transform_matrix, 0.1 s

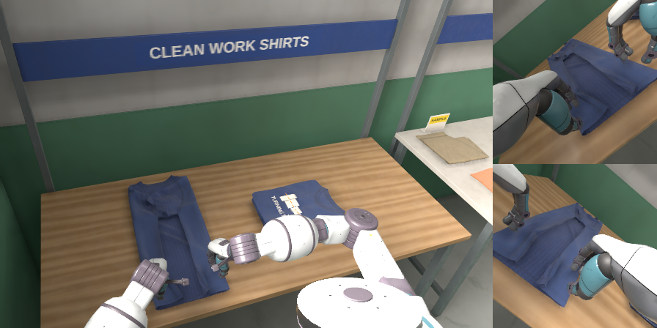R 671 83 70, 0 0 -100, 100 8 0, 29, tips 21 33 153, 30 83 154, 6 83 154. L 670 293 68, 0 -1 -100, -97 24 -1, 29, tips 21 -33 154, 30 -83 155, 6 -83 155. Base. Camera -146 466 1262, 69 -38 -62, -43 -90 8
right matrix: -0.081 0.997 0.001 0.671 0.997 0.081 0.002 0.083 0.001 0.001 -1.000 0.070; gripper: 0.029; thumb: 0.021 0.033 0.153; index: 0.030 0.083 0.154; middle: 0.006 0.083 0.154
left matrix: -0.244 -0.970 0.004 0.670 -0.970 0.244 -0.005 0.293 0.004 -0.005 -1.000 0.068; gripper: 0.029; thumb: 0.021 -0.033 0.154; index: 0.030 -0.083 0.155; middle: 0.006 -0.083 0.155
base: 0.000 0.000 0.000

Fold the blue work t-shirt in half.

right matrix: -0.038 0.999 -0.004 0.653 0.999 0.038 -0.006 0.084 -0.006 -0.004 -1.000 0.061; gripper: 0.030
left matrix: -0.210 -0.978 0.004 0.670 -0.978 0.210 -0.005 0.293 0.004 -0.005 -1.000 0.065; gripper: 0.030
